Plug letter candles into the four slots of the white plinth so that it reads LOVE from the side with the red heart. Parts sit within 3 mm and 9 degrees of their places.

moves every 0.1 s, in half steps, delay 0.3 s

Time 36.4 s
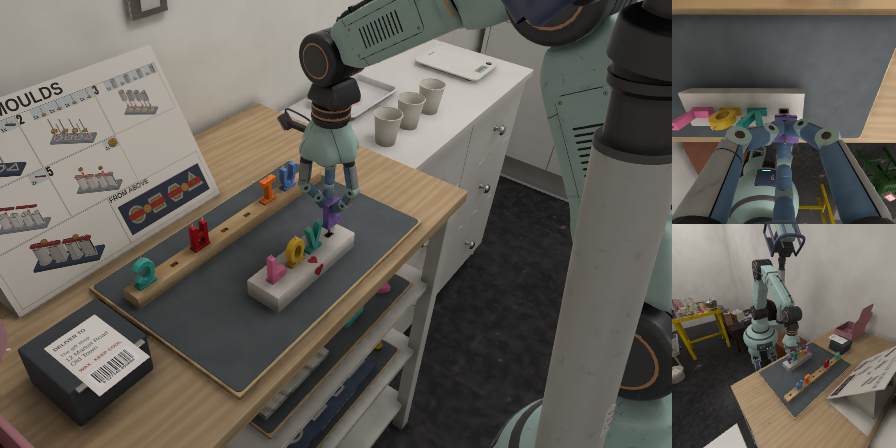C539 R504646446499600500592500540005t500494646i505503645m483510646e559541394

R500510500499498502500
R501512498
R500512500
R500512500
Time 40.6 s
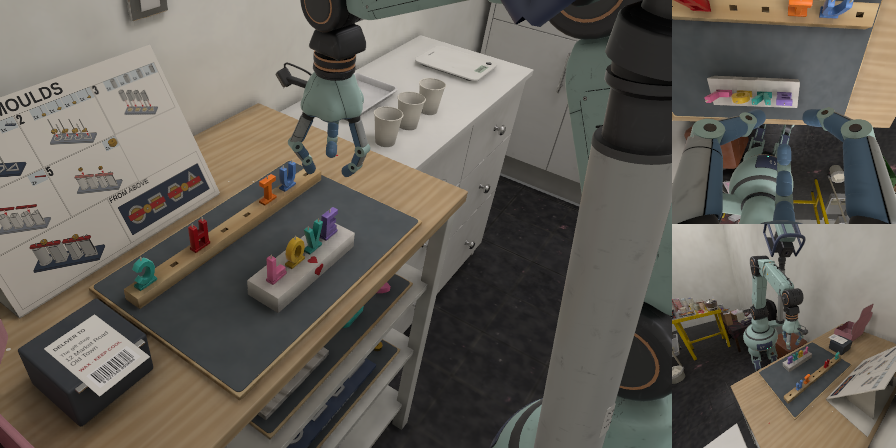C539 R504626445500600500590500544049t500468646i528516646m473516647e564537388

hold
hold
hold
hold
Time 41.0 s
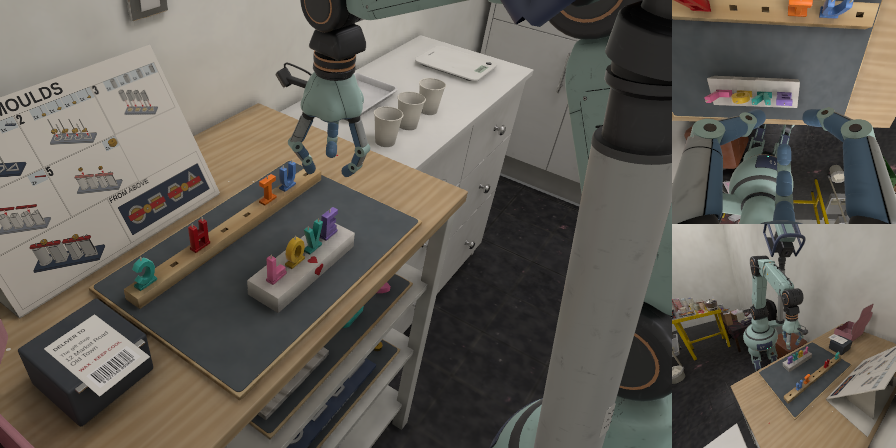C539 R504626445500600500590500544049t500468646i528516646m473516647e564537388

done
